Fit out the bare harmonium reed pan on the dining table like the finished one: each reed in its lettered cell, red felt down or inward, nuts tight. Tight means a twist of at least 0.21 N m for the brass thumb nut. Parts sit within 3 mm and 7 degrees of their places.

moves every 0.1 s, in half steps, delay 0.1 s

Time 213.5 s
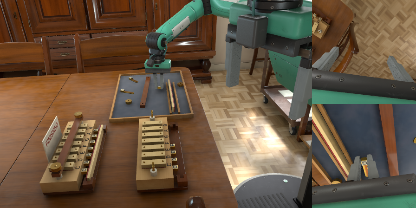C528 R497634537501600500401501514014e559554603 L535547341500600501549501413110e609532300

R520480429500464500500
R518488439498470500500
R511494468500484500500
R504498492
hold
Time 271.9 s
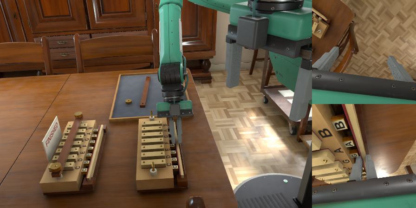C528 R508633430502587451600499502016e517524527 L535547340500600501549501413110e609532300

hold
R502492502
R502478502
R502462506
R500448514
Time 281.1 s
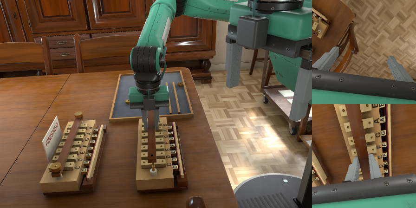C528 R489616427500600500600500502021e513536513 L535547340500600501549501413110e609532300

hold
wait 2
R502506500
R502514500
R502520500
R502522502
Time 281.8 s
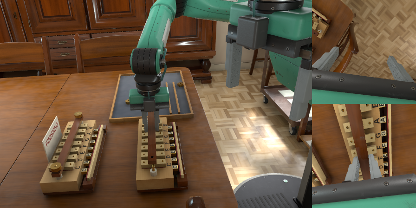C528 R489618427500600500600500502021e513537513 L535547340500600501549501413110e609532300

R502522502
R502520502
R502518502
R502516502
R502512502
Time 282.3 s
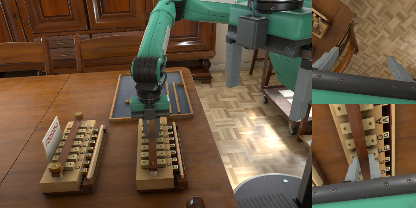C528 R490624427500600500600500502021e513540512 L535547340500600501549501413110e609532300

R502506502
R502502502498498502500
hold
hold
hold
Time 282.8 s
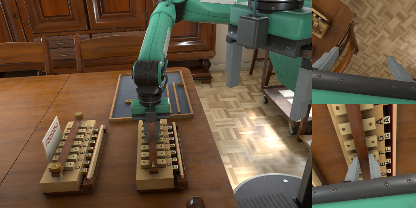C528 R490625427499600500600501502021e512541512 L535547340500600501549501413110e609532300

R500500502500500500510
R500500502500500500505
R502498502
R502486502
R502470504498498500510
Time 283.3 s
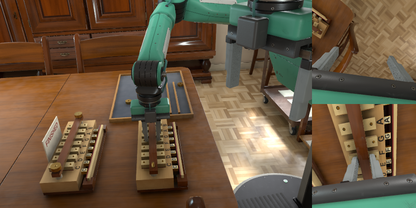C528 R490625427500600501600500502026e513540512 L535548340500600501549501413110e609532300

R499460516498490500500
R495460530500480500500
R489468542500470500500
R486480548500464500500
R486492550500462500500
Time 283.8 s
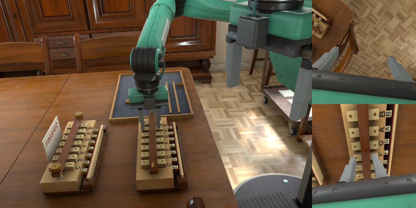C528 R488617433500600500598500520036e513537521 L535547340500600501549501413110e609532300

R486496550500462500500
R486498550500462500500
R486498552500462500500
R486500552500464500500
R486500550500464500500
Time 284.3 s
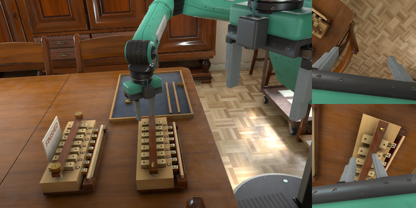C528 R484616445500600500586500551036e514538531 L535547340500600501549501413110e609532300

R486500550500462502500e507500536
R486498550500462502500
R486498552500462500500
R488500552500462500500
R486500552500462500500
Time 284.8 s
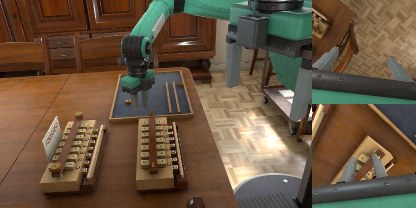C528 R480616460500600499560500580036e516539544 L535547340500600501549501413110e609532299

R486500550500464500500
R486500550500464500500
R486498550502462500500
R486498550502462500500
R486500552500462502500
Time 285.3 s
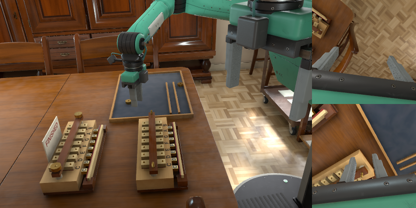C528 R476617473501600500528500596036e519541554 L535547340500600501549501413110e609532299

R486500552500462502500
R486500552500462500500
R486500550500464500500
R486500550500464500500
R486500550500462500500
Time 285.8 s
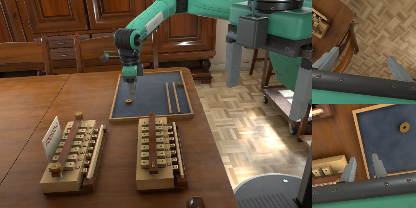C528 R471617486500600500493500600036e523543563 L535547340500600501549501413110e609532299

R486500550500462500500e513502524
R488498550502462500500
R488498550502462500500
R486500550500462500500
R486502552500464500500
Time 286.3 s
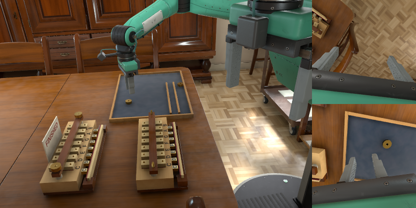C528 R468617500501600500458500591036e527544570 L535547340500600501549501413110e609532299

R486508552500464500500
R486516550500462502500
R489530544500466502500
R491542538500472500500
R493542524500482500500
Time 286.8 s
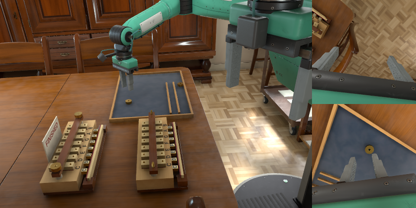C528 R464623513501600500430500572036e530549575 L535547340500600501549501413110e609532299

R498532512500492500500
R502520504
R502510500
R502504500
hold
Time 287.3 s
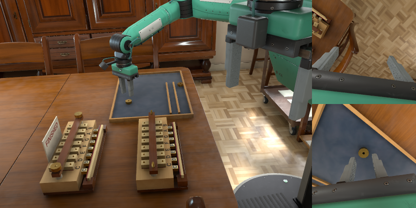C528 R463629515501600500426500567036e530551575 L535547340500600501549501413110e609532299

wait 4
R502498498
hold
hold
hold
R502508500500498500500e496498494
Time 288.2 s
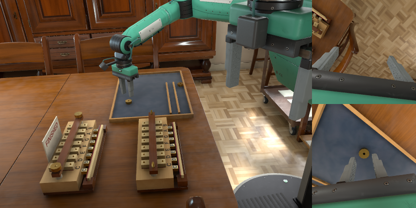C528 R463630515501600500426500567036e530551575 L535547340500600501549501413110e609532299

R502520500500496500500
R502528500500496500500
R502534502
R502530502500498502500
R502522502
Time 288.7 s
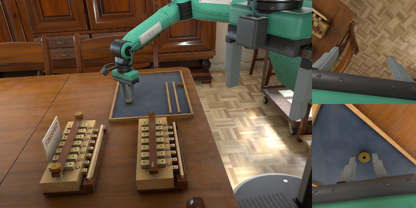C528 R463636514501600500425501566036e529553574 L535547340500600501549501413110e609532299

R502512500
R502506500
hold
hold
R500498502500500500464
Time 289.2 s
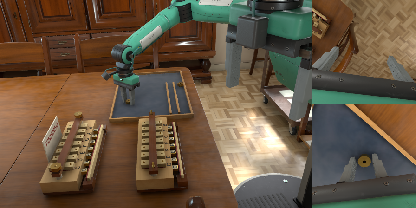C528 R463640514500600501424500565036e529555574 L535547340500600501549501413110e609532299

hold
R502498500
hold
R502496500
R502484498500498500500
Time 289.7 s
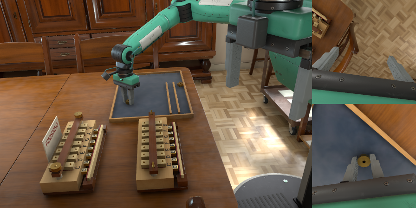C528 R463639515500600501424500565027e528555574 L535547340500600501549501413110e609532299

R504470492500494500500
R507464476500484500500
R511462460500472500500
R514470452500464500500
R514478450500462500500
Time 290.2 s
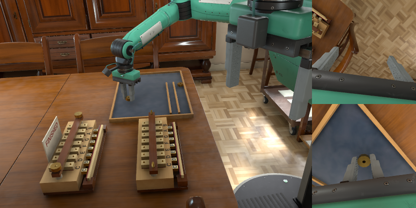C528 R465631507500600501413500549027e527552571 L535547340500600501549501413110e609532299

R514486448500462500500
R514488448500464500500e483492469
R514490448498464500500e483494469
R514490450498462500500e485496471
R514490448500462500500
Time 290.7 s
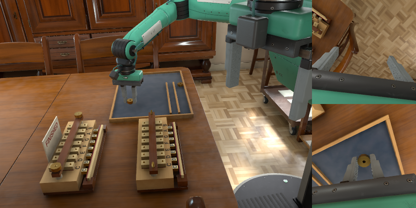C528 R468629494500600500402500520027e524550566 L535547340500600501549501413110e609532300

R514490448500462500500
R514490448500462500500
R514490450500464502500
R514490450500464502500
R514490448498462500500
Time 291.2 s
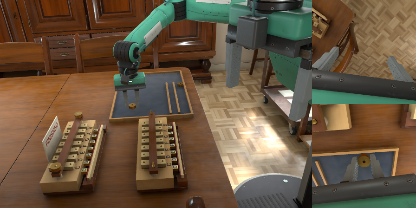C528 R471626478500600501402500480027e519549555 L535547340500600501549501413110e609532299

R514490450500462500500
R514490450500462500500
R514490448500462500500
R514490450500464500500
R514490450500464500500
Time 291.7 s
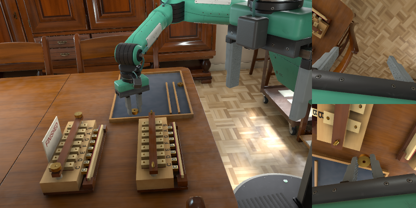C528 R474624465500600501414500450027e516549547 L535547340500600501549501413110e609532299

R514490450498462500500
R514490450498462500500
R514488450500462500500e491494456
R514488450500462500500
R514490450500464502500
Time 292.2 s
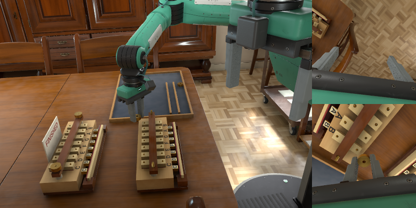C528 R477622451500600500437500423027e513549537 L535548340500600501549501413110e609532299

R516490450500464502500
R514490450500462500500
R514490450500462500500
R514490450498464500500
R514490450498464500500
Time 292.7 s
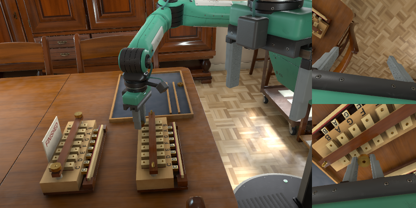C528 R481619436500600500471500404027e511549522 L535547340500600501549501413110e609532300

R514490450500462500500
R514490450500462500500
R514490450500462500500
R514488450500462502500
R514488450500462502500
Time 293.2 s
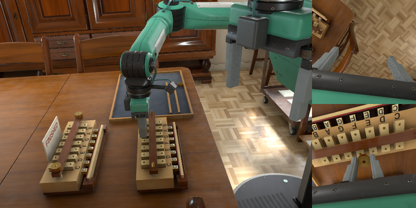C528 R484618423501600500503500400027e511549512 L535548340500600501549501413110e609532300

R514490450500464500500
R514490452500464500500
R514490450498462500500
R514490450498462500500
R516490450500464502500
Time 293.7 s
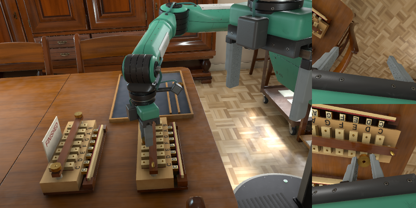C528 R487615408501600500538500408027e513550499 L535547340500600501549501413110e609532300

R516490450500464502500
R514494452500464500500
R511498456500466500500
R509500466500474500500
R507502478500482500500
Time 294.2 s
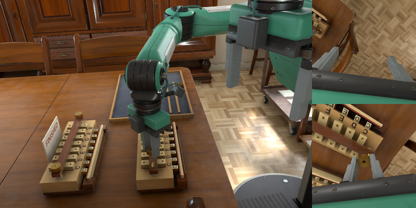C528 R490614395501600501566500425027e517551485 L535548340500600501549501413110e609532300

R504504490498490502500
R504506496498496502500
R502502500500498500500
hold
hold
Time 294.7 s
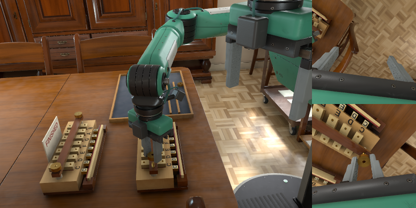C528 R490616393500600501571500430027e518552481 L535547340500600501549501413110e609532300

hold
hold
hold
R502498504
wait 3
R502504504500498500500
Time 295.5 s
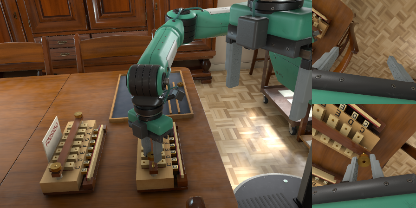C528 R490616393500600501571500430027e518552481 L535547340500600501549501413110e609532300

R502510502
R500516502500498498500
R500516502
R502516502
R502514504
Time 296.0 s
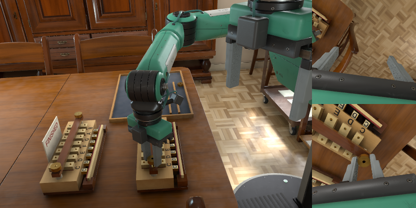C528 R490620393501600501572500431027e518554481 L535547340500600501549501413110e609532300

R502508504
R502504504
hold
hold
R502502504502544500500
R502502504502590502500
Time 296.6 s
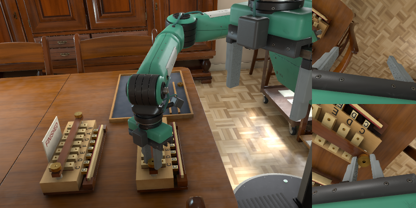C528 R490621393501600501570500428027e518555481 L535547340500600501549501413110e609532300

R502500504502606502500e502494492
R502500504502608500500
R502500504502608500500
R502500504502606500500
R502500504502608500500
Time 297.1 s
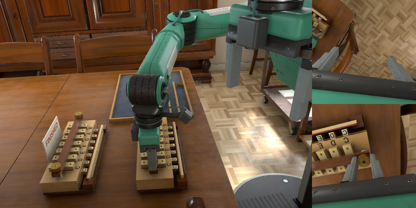C528 R490621393501600501488501401027e518554480 L535548340500600501549501413110e610531299

R502500504502608500500
R502500504502608500500e504492492
R502500504502608500500
R502500504502608500500
R502500504502608500500
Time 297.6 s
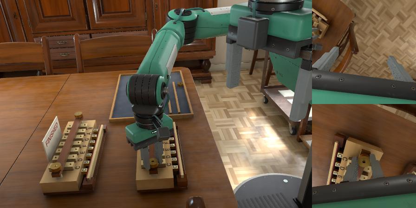C528 R490621392501600500410501457027e518552480 L535548340500600501549501413110e609532300

R502500504502606500500
R502500504502606500500
R502500504502606500500
R502500504502606500500
R502500504502608500500
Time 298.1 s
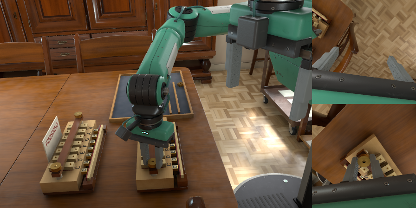C528 R490621393501600501415500553027e519550480 L535547340500600501549501413110e609531300

R502500504502606500500
R502500504502606500500e506488490
R504500504502606500500
R504500504502608500500
R504500504502606500500
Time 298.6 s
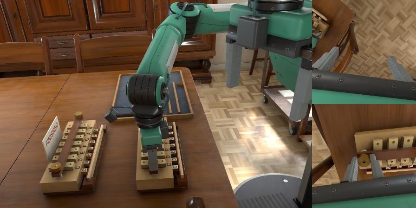C528 R490621393501600500510500599027e519546479 L535548340500600501549501413110e609532300

R504500504502606500500
R504500504502606500500
R504500504504606500500
R504500504504598498500
R504500504502562498500
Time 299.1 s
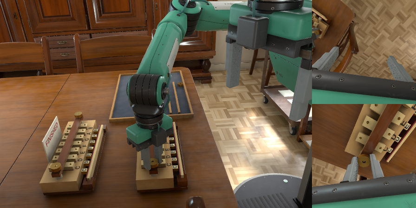C528 R490622393500600500584500554027e520544478 L535547340500600501549501413110e609532300

R504500504500522500500
hold
hold
R504500504500498498510
R504500504500498498508
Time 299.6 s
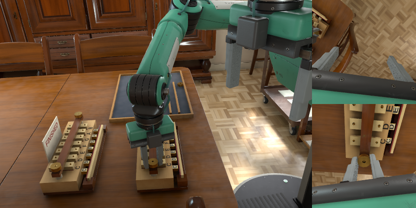C528 R490622393500600501596500528027e520543478 L535548340500600501549501413110e609532300

hold
R502498502500500500500
hold
hold
R502500502500492500500
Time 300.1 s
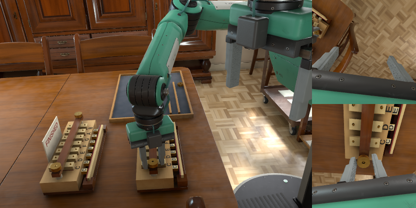C528 R490622393501600501596499528035e520543478 L535547340500600501549501413110e609532300

R502500502500456500500
R502500502500416500500
R500498502498398500500
R500498502498394500500
R502498502498394500500
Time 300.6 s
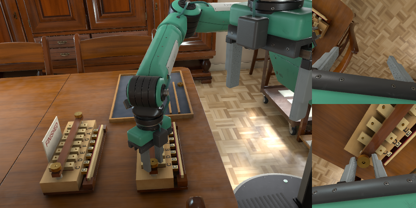C528 R490622393501600501561499579035e520545478 L535547340500600501549501413110e609532300

R502498502498392500500
R502498502500394500500
R502498502500394500500
R502498502498394500500
R502498504498394500500
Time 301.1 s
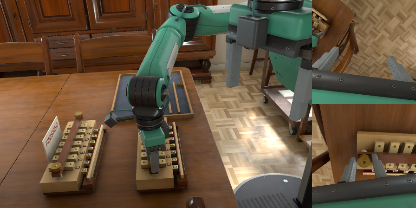C528 R490622393501600501457499590035e519549479 L535547340500600501549501413110e609532300

R502498502498394500500
R502498502498394500500
R502498502498394500500
R502496502498394500500
R502498502500394500500
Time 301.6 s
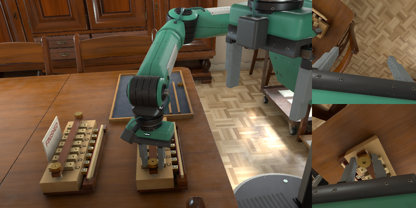C528 R490622393501600501402501522035e518551480 L535547340500600501549501413110e609532300

R502498504500394500500
R502498502498394500500
R500498502498394500500e502502496
R502498502500394500500 Le498498500
R502496502500394500500
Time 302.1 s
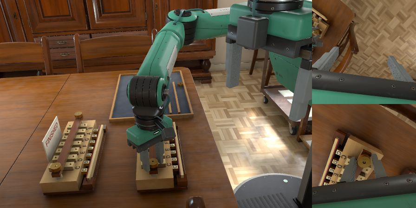C528 R490622393501600501436501423035e518552480 L535547340500600501549501413110e609532300

R502498502500394498500
R502500504500394498500
R502498502498394500500
R502498502498394500500
R502498502500394500500
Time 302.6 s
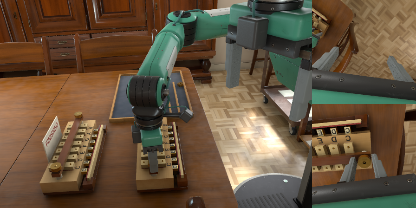C528 R490622393501600501531501405035e518554481 L535548340500600501549501413110e609531300

R502498502500402500500
R502498502500438500500
R502498504500478500500
hold
hold
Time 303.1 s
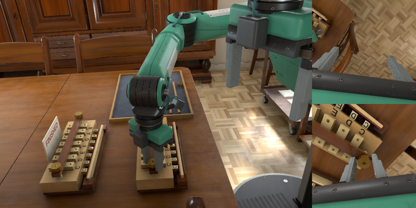C528 R490622393501600501571500430035e518555480 L535547340500600501549501413110e609531300

R500496502500500500465
hold
hold
hold
R500498502498508500500
R500498502500546500500
